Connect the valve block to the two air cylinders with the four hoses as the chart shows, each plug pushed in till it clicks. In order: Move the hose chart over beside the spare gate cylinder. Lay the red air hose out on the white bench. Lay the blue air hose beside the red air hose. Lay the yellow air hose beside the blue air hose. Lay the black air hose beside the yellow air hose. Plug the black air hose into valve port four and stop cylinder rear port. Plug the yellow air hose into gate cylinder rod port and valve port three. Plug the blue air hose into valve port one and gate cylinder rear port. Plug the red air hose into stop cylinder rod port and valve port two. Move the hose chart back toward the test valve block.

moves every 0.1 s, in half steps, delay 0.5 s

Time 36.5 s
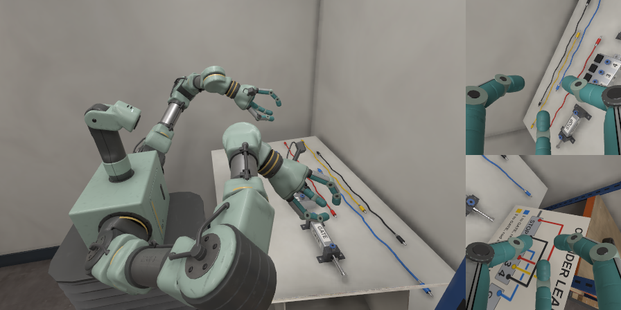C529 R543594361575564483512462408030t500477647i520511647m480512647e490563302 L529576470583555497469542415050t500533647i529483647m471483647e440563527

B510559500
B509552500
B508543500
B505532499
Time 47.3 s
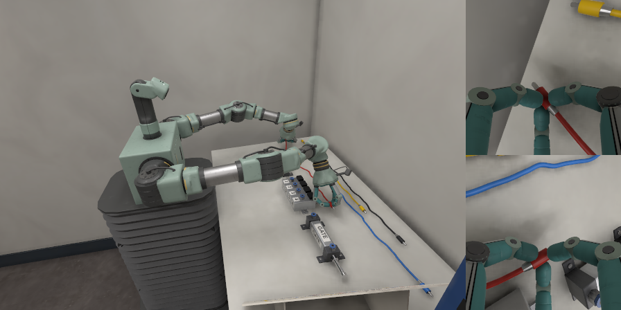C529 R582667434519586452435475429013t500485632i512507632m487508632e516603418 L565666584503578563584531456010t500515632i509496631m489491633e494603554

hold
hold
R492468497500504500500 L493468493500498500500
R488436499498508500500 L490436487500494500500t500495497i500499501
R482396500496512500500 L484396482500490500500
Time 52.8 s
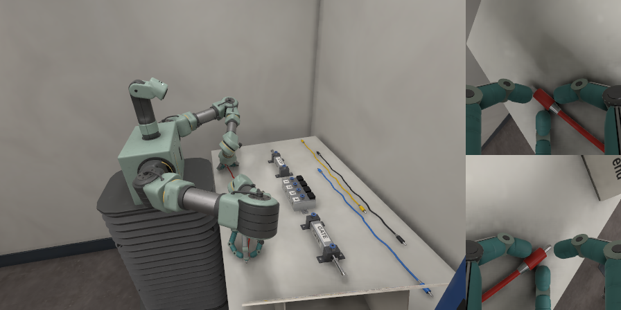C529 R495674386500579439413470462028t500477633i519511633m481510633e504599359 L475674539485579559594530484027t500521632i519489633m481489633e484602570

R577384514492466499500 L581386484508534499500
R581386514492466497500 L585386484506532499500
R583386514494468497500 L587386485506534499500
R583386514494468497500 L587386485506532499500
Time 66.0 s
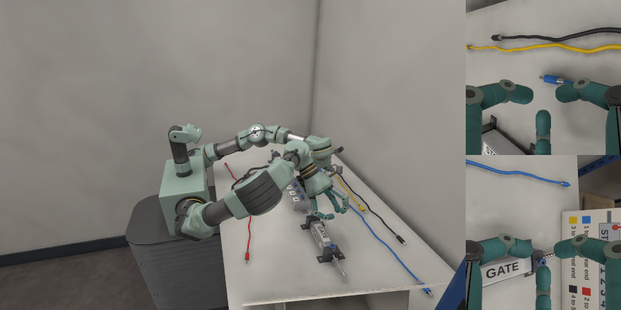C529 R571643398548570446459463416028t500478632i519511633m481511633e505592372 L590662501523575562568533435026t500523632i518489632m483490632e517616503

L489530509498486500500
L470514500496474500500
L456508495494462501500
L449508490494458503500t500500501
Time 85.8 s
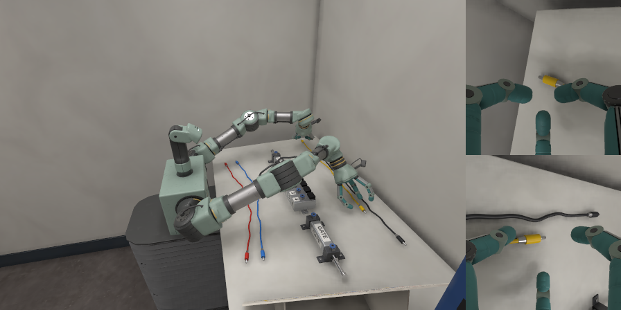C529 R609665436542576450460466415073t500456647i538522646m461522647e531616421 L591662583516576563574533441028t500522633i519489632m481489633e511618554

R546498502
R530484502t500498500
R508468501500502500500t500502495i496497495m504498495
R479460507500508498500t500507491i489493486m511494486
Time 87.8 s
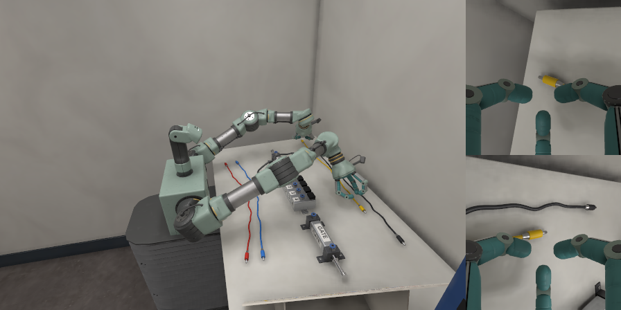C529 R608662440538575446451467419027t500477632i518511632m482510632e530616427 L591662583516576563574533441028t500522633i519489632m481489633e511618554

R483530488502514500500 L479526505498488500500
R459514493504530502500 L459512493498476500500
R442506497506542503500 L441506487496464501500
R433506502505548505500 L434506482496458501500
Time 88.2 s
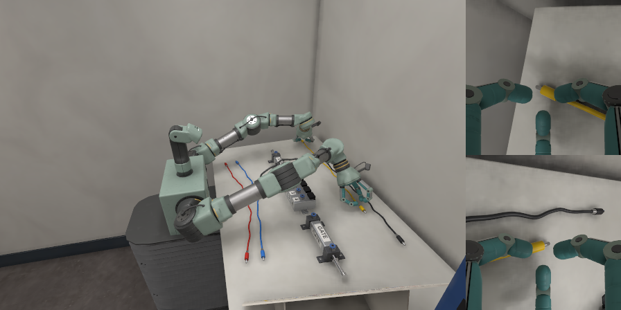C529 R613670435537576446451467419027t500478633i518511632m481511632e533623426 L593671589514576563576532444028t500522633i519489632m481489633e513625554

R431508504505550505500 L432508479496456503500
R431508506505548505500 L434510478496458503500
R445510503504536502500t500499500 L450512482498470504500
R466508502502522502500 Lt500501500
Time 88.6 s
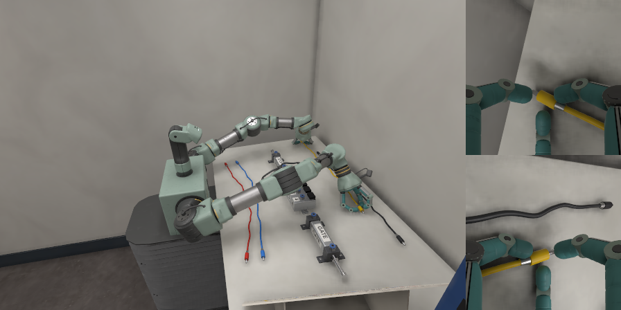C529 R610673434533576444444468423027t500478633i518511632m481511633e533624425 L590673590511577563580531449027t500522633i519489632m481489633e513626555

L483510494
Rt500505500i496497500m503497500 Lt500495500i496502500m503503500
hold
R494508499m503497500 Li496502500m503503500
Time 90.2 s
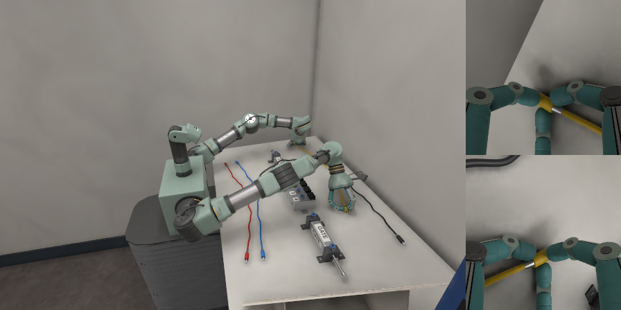C529 R598674435513579440423470444015t500483632i511506633m486509632e532624429 L578674586493579561591530471014t500516631i512494632m486491632e511622556

R492452517i499500501 L499450478t500497498i500500501m505505496
R492454517 L499452478i501500502
L498466482
Lm504506496
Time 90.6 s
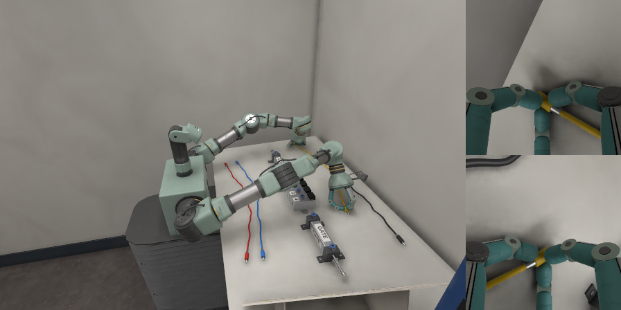C529 R598674435512579440423469444011t500484632i508505630m487509632e532624430 L578674586493579561591531471011t500515632i508495630m487491633e511622556

hold
hold
hold
hold
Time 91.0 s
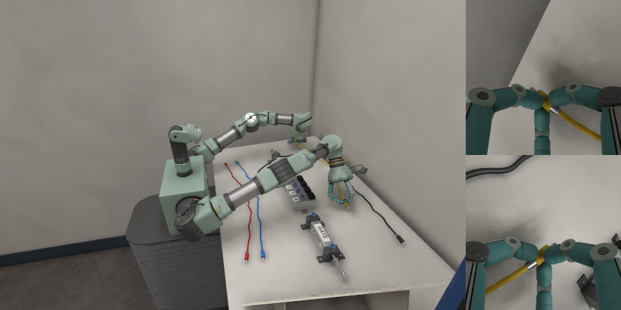C529 R597667438512579440423469444011t500484632i508505631m487508632e530622434 L578667583493579561591531471010t500515632i508495631m488491633e511619553

hold
Rt500504498i500501501m505495496
R495498495
hold
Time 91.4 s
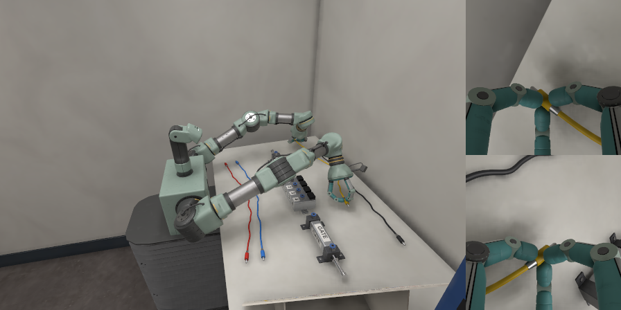C529 R597666438512579440423469444011t500484632i508505631m487508632e530622436 L578666583493579561591531471011t500515632i509495631m488492633e512618552

hold
hold
R483472492e500488486 L487470490
R469444486i501500500m505494495 L474442483t500496497i501499501m504506495
R454408478500502500500 L461406471e476450499
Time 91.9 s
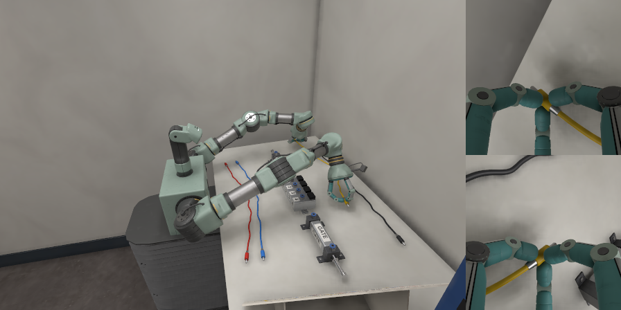C529 R597666438512579440423469444011t500485632i508505631m487509632e530622436 L578666583493579561591531471011t500515632i509495631m488492633e512618552

R441386473500504500500 L450386464e468438496
R431378467 L441378456
R422384462502506500500 L431382453
R410412449 L416406447500498500500
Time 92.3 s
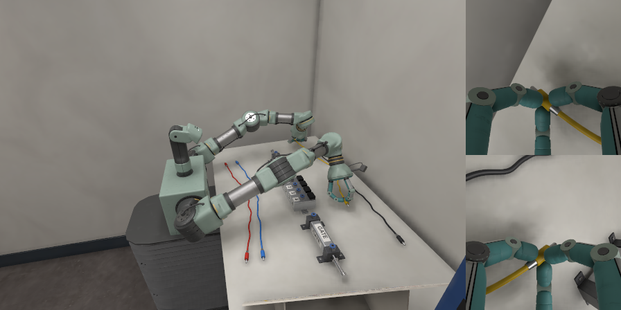C529 R597665438512579440423469444011t500485632i508505631m487508632e530622435 L578665582492579561591531471011t500515632i509495631m488492633e511618552

R395442437500506500500 L398436441
R382472425 L383468435
R375488422500504500500t500505497m506494495 L373486432t500495497i499501500m506506495
R373496420500504500500t500505496i498499500m507494494 L369494431i498502499
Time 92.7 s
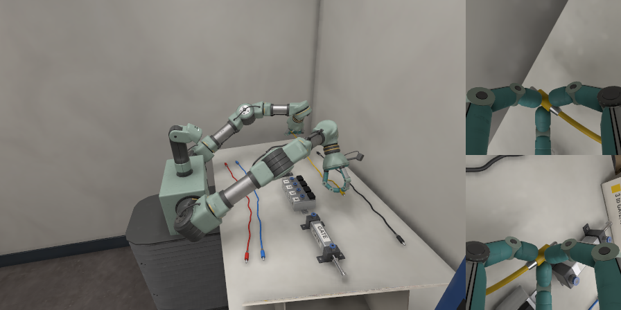C529 R588648434512579440423469445011t500485632i509505631m487508632e525609428 L571649577493579561591531471011t500515632i510495632m487492632e506608552

R373498420502506500500t500506496 L368498429t500494496m507507494
R373502418e452482379 L367502431
R373508418502506502500m507493494e454492381 L369508431
R383532423e470512387 L379532437
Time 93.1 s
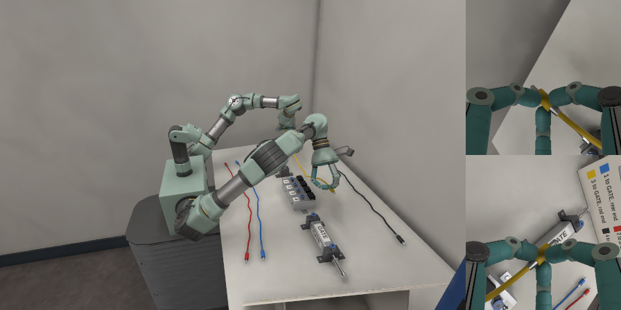C529 R570639423511579439421469447011t500485632i509505631m487508632e515591408 L554639567493579561591530471012t500515632i510494632m487492632e492593557

R392558428500504502500e487532396 L388558444
R407586436e501548407 L401586451
R416604443e510558421 L412604459
R424608448 L420608462e545562530
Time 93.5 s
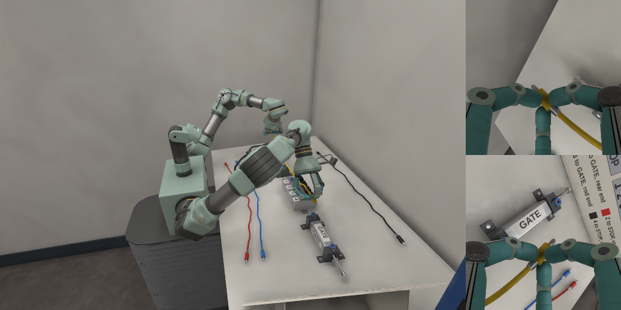C529 R553639413510579439420470448011t500485632i509505632m488508632e509587392 L536639557493579561591530471011t500515632i509495632m487492632e483589561

R427606453 L426606467e548560518
R439596458 L437596474e547556512
R452588464 L450588482
R469572472t500505496i499500500m506493494 L467572492
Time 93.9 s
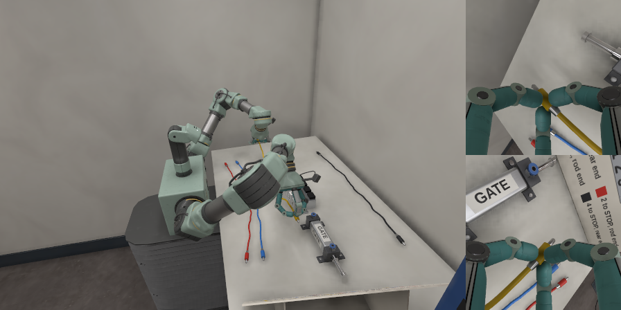C529 R536650400509579439419470449010t500485632i508505632m488508632e505592372 L518650548493579562591530471011t500515632i509496631m487492632e481592568

R482558480500502500500t500503497i500500501m504495496 L480558502t500496498i500500501m504505496
R491536489t500501499i500500501m502498499 L489536505t500499499i500500501m502502498
Rt500499500i501500500m499500500 L494520503t500501500i501500500m499500500
Rt500498500i502501499m498501500 L496506501t500502500i502499500m498499500
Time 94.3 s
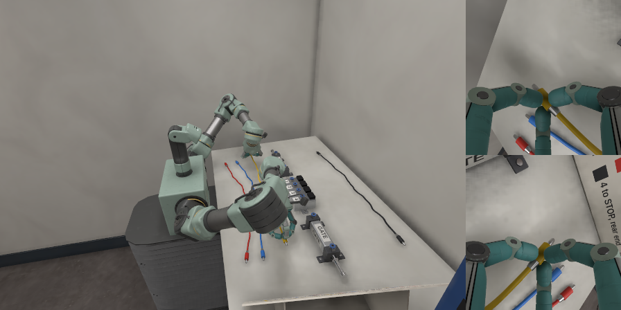C529 R526664394508579439419469449010t500485632i508505632m488508632e507600364 L508664544493578562591531472010t500515631i509496631m488492632e486599570

Rt500497500i503502500m497502500 Lt500504500i503498500m497498500
R498500498t500496500i504503500m496503500 Lt500505500i504497500m496497500
Rt500494501i509505501m495503500 Lt500505500i508495500m495497500
Rt500493502m495502501 Lt500504501i507495501
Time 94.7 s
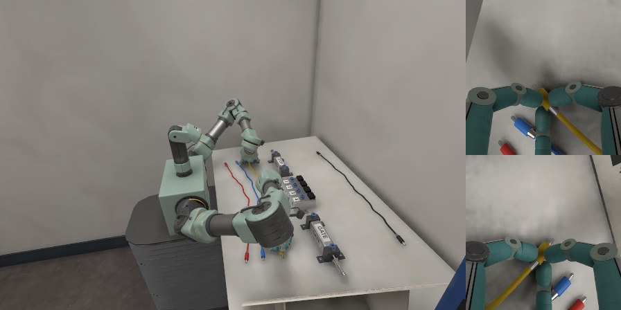C529 R524674391508579439419469450011t500484632i509505632m488508632e510607360 L505673543493579561591531472011t500515632i509496632m487492632e491606572

Rt500493502m495501501
Rm496501501 Lt500503502
Rt500495501
Rt500495501
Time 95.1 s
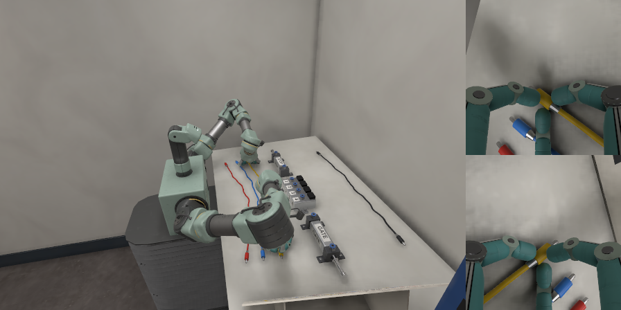C529 R524674391508579439419469450017t500482631i512507632m485510632e511608360 L505674544493579561591531472018t500519631i512494632m484490632e491607572

hold
Rt500496502
Rm498499500
hold
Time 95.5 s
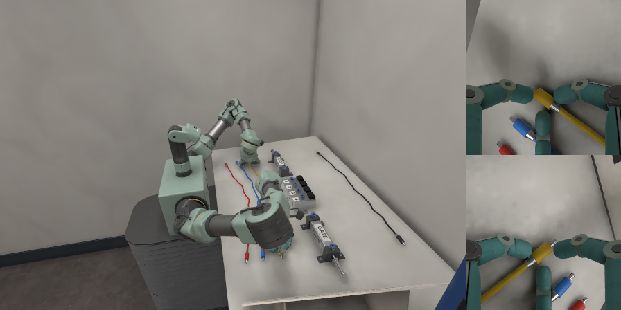C529 R523674391508579439419470450028t500477632i518511632m481512632e510608360 L505674544493579561591530472027t500522632i518489632m481489632e491607572

Rt500497502
R502498500500498502500 L500496500t500502501i501499500m499500500
R510478501505490505500t500499501 L508474499502506500500
R524452503511482505500t500500501m500500501 L521448497502512500500
R552430504515472506500t500502500i501501500m501500500 L545422492504518500500
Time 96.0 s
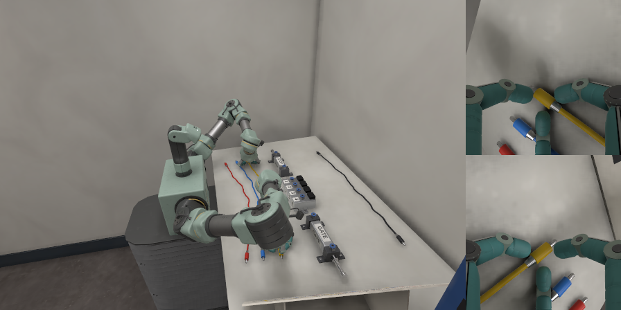C529 R523674391508579439419470450030t500476632i519511632m480512632e510608359 L505674543493579561591530472027t500522632i519489633m481489632e491607572

R582420508516466504500 L572408489502520500500t500499499
R609422512514464502500 L595404486504522500500
R625426516510464497500m501500500 L611406486502522500500
R631428516505464495500 L617412486504522499500
R631430516499462492500 L621420487502522498500
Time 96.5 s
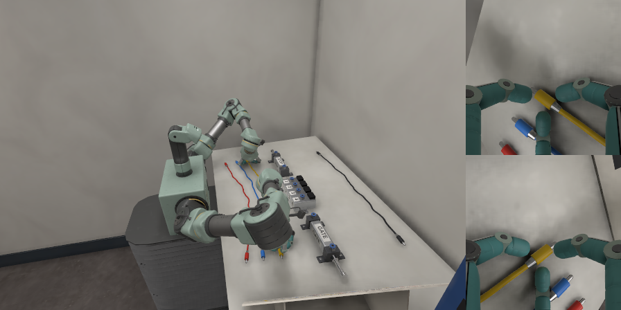C529 R526670391509581443422470445031t500475633i519511632m479511633e506605357 L507670543495579561590531469030t500524633i519489633m480489632e489602571

R631432516495462489500 L626442489504522499500
R633438518491464489500 L634464492502522498500
R635456519485466488500 L641490497504522499500e561526447
R637478519481466488500 L647504500502522498500
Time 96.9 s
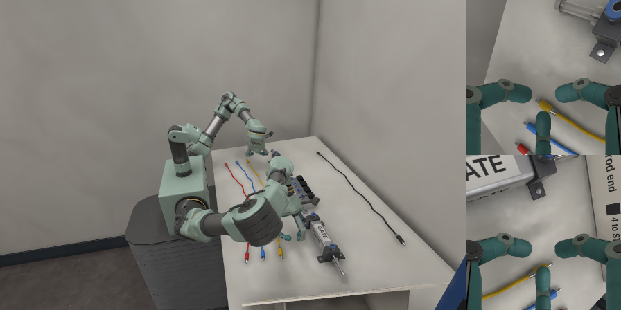C529 R542659393518586452434474429030t500477633i520511632m480511633e503600358 L521656541501578563586532459029t500523632i519489633m480489632e486592562

R639496519477470489500 L649514500502522498500
R638510521479474491500 L649516500502522498500
R641516519483482494500 L647516500502522498500
R641520519 L647518500502520498500
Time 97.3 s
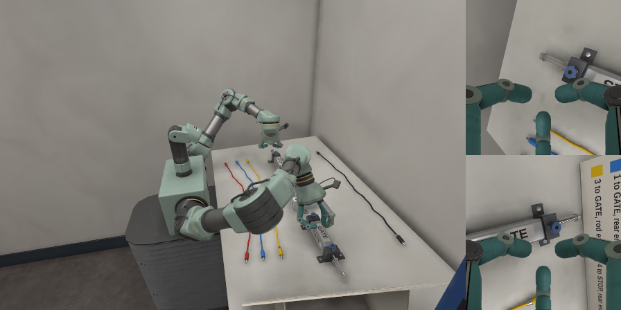C529 R561650395529584455446475419030t500477633i520512632m480511633e505598363 L539647540507577563581532452029t500523632i519488633m480489632e489589554

R641524517 L645522502502522498500
R635530517 L641526503502522496500
R618542511 L622538509502522496500
R596554504 L599550516502518496500
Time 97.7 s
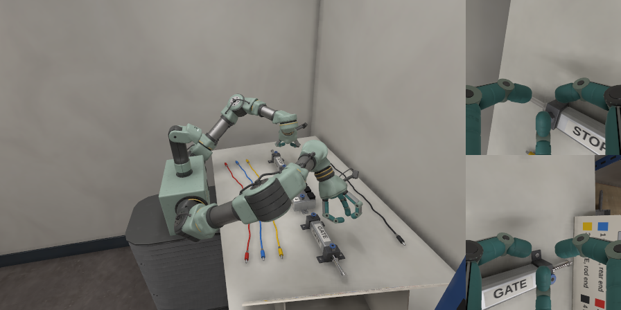C529 R583648398541578452459469414030t500477633i520512632m480511633e512599373 L562648539514576563575533443029t500523632i519488633m480489632e499595546

R571558497 L570558521502514498500
R551554494 L548556520
R529538494 L526540515
hold
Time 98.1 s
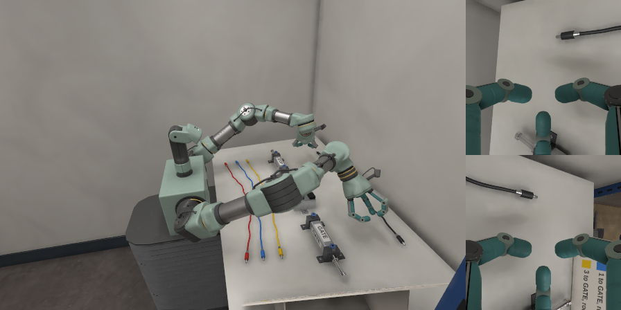C529 R607652401543575450462465414030t500477633i520512632m480511633e526609390 L588652540522576562568534435029t500523632i519488633m480489632e512607533

R502506498
hold
hold
hold
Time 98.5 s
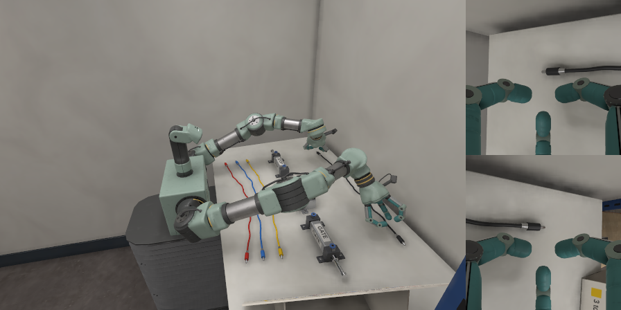C529 R620661401544575451462465414030t500477633i520512632m480511633e531618397 L600660543526575561563534431029t500523632i519488633m480489632e517617530

hold
hold
R498496504 L496498501
R499496506 L496498503
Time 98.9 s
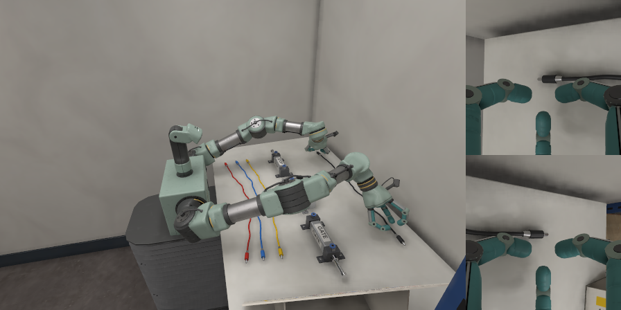C529 R621662400544575451462466414030t500477633i520512632m480511633e531619397 L601662543527575561563534430029t500523632i519488633m480489632e518618531

hold
hold
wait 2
R507512489500502498500t500499500i501500500m499501500 L506514515500498498500t500501500i501500500m499500500
R521528478500504496500 L515530528500496498500
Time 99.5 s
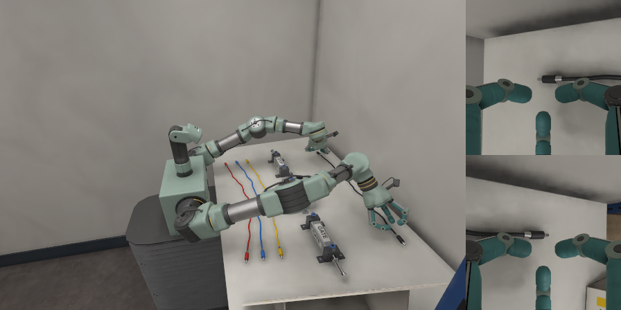C529 R621662401544575451462466414030t500477633i520512632m480511633e532619397 L601662543527575561563534430029t500523632i519488633m480489632e518618531

R530544469500506496500 L523548539500494498500
R532552468500508498500 L525556539
R523550475500506498500 L518552530
R510542481500506498500 L505544521500496500500
R485528490502514500500 L483528508498486500500
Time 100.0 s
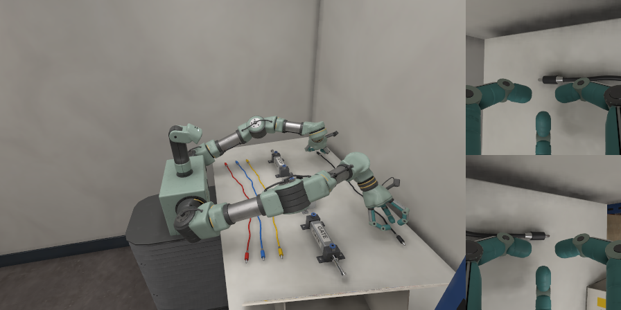C529 R622664400544575450461466414031t500476633i520512632m480512633e532620398 L602664545527574561564534431030t500524632i520488633m480489632e518619531

R463512493502526500500 L462514497496472500500
R446506497504538502500 L445508489496460501500
R437506500505544505500 L437508486494454503500
R435504502505546505500 L436508482494452503500
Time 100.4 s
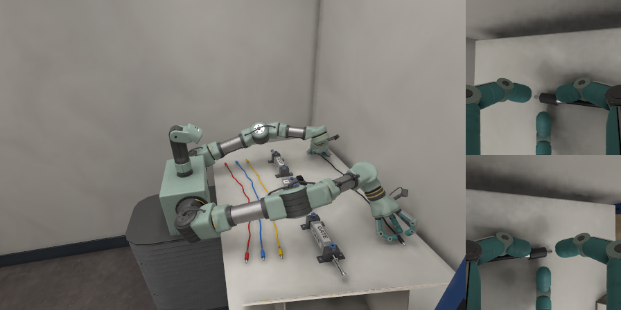C529 R627671396543575449458467415032t500476633i520512632m479512633e535626400 L606671550526574562565534432031t500524633i520488633m480488632e521626530

R433506504505546505500m499499500 L434508482494450503500t500500501m499500501
R431508508505546505500 L432510477494450503500
R433510508505544505500 L434512476494452503500
R449510508503534504500 L450512482496464503500
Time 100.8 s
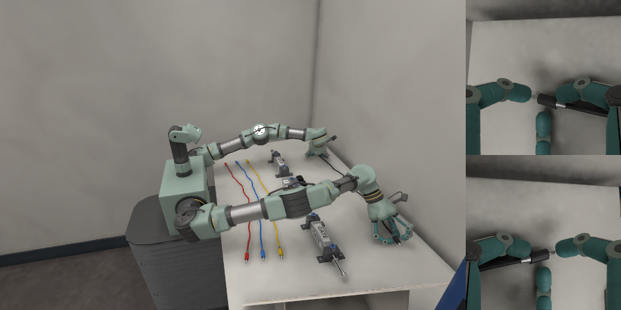C529 R622673395537575445447468421031t500476633i520512632m480512632e535627400 L601673550518575563574532441030t500524632i520488633m480488632e521627529

Rt500504500i496498500m502498501 L467512488t500496501i496502500m503502501
Rt500505500m503497501 Lt500495500m504503500
Ri496498500m503497501 Lt500495500i495502500
Rt500504500i496498500m504497500 Lt500496500i495503500m504503500
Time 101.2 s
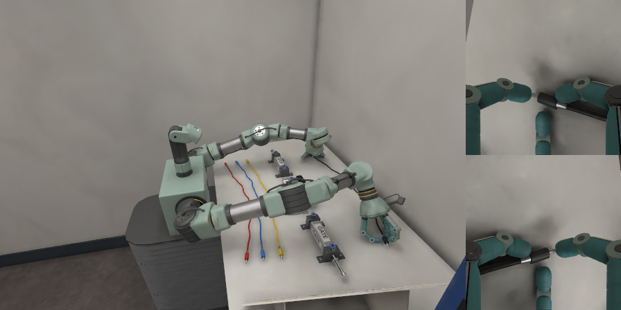C529 R612674395522578441430470435031t500476632i520512632m481512632e534625402 L591673547501578563587530461030t500523632i520489633m480488632e521626526

Rt500503501i496498500m504497500 Lt500497500i496503500m504503500
Rt500503501i496498500m504497500 Lt500496500i496503500m504503500
Rt500499500i496498500m501498500 Lt500501500i495503500m500501500
Rt500498500i496497500m499499500 Li495502500
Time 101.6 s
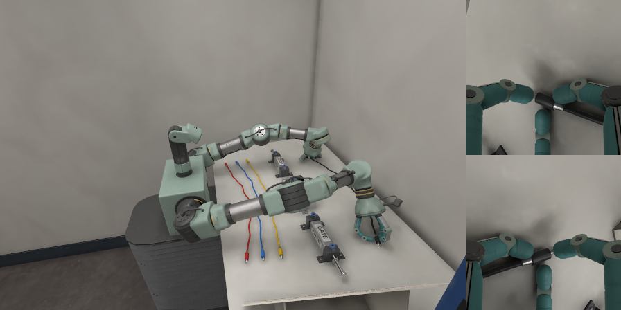C529 R608674396514579440423471443024t500480632i518510633m483511633e534624403 L587674545494579561591529471023t500519632i517490633m484490633e522626525

Ri496497500 Li498501499
Ri496497500 Lt500498499i497501498m503503498
Rt500501500i498499499m502498499 Lt500496499i496502497m505504497
Rt500504499i496498497m505497497
